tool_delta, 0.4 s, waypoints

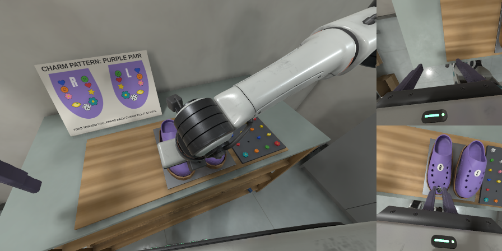R -10 384 200, -11 94 32, 94 0 34, 20. L -390 312 77, 0 100 0, 94 0 34, 110. Base. Head -7 49. Camera 1334, 0 76 65, 100 0 0

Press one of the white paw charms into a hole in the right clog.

R501501503500500500498 L499500500499500500500 B500500500 E500500
